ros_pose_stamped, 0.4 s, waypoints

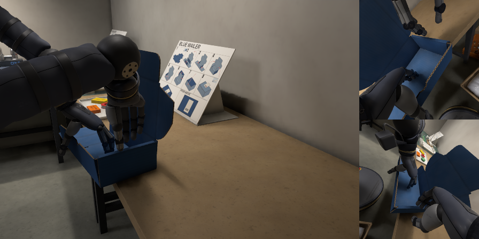R 391 -328 911, 0 0 -100, 33 94 0, 28, tips 15 25 124, 21 69 125, 5 68 125, -13 69 122, -27 71 109. L 332 -180 827, -16 4 -99, -96 23 16, 96, tips 15 12 123, 21 -105 124, 4 -107 125, -13 -107 122, -28 -104 102. Base. Camera 248 -892 1170, 43 84 -34, 89 -45 1
right_pose: {position: {x: 0.3907, y: -0.3277, z: 0.9115}, orientation: {x: 0.168, y: 0.986, z: -0.001, w: 0.001}}
right_gripper: {position: 0.0283}
right_thumb: {thumb_x: 0.0153, thumb_y: 0.0253, thumb_z: 0.1240}
right_index: {index_x: 0.0207, index_y: 0.0690, index_z: 0.1250}
right_middle: {middle_x: 0.0045, middle_y: 0.0681, middle_z: 0.1251}
right_ring: {ring_x: -0.0126, ring_y: 0.0692, ring_z: 0.1217}
right_little: {little_x: -0.0272, little_y: 0.0710, little_z: 0.1093}
left_pose: {position: {x: 0.3323, y: -0.1799, z: 0.8266}, orientation: {x: 0.619, y: -0.781, z: -0.065, w: 0.049}}
left_gripper: {position: 0.0960}
left_thumb: {thumb_x: 0.0149, thumb_y: 0.0120, thumb_z: 0.1227}
left_index: {index_x: 0.0208, index_y: -0.1055, index_z: 0.1241}
left_middle: {middle_x: 0.0039, middle_y: -0.1067, middle_z: 0.1250}
left_ring: {ring_x: -0.0126, ring_y: -0.1070, ring_z: 0.1219}
left_little: {little_x: -0.0284, little_y: -0.1042, little_z: 0.1020}
base: {forward: 0.0000, left: 0.0000, turn_left: 0.000}

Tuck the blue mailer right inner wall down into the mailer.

right_pose: {position: {x: 0.3937, y: -0.3286, z: 0.9071}, orientation: {x: 0.021, y: 1.000, z: 0.001, w: -0.002}}
right_gripper: {position: 0.0284}
right_thumb: {thumb_x: 0.0153, thumb_y: 0.0253, thumb_z: 0.1237}
right_index: {index_x: 0.0208, index_y: 0.0691, index_z: 0.1251}
right_middle: {middle_x: 0.0046, middle_y: 0.0679, middle_z: 0.1250}
right_ring: {ring_x: -0.0126, ring_y: 0.0693, ring_z: 0.1217}
right_little: {little_x: -0.0271, little_y: 0.0710, little_z: 0.1093}
left_pose: {position: {x: 0.3331, y: -0.1789, z: 0.8142}, orientation: {x: 0.613, y: -0.782, z: -0.086, w: 0.065}}
left_gripper: {position: 0.0955}
left_thumb: {thumb_x: 0.0148, thumb_y: 0.0116, thumb_z: 0.1236}
left_index: {index_x: 0.0206, index_y: -0.1056, index_z: 0.1237}
left_middle: {middle_x: 0.0069, middle_y: -0.1183, middle_z: 0.1237}
left_ring: {ring_x: -0.0125, ring_y: -0.1063, ring_z: 0.1220}
left_little: {little_x: -0.0285, little_y: -0.1042, little_z: 0.1020}
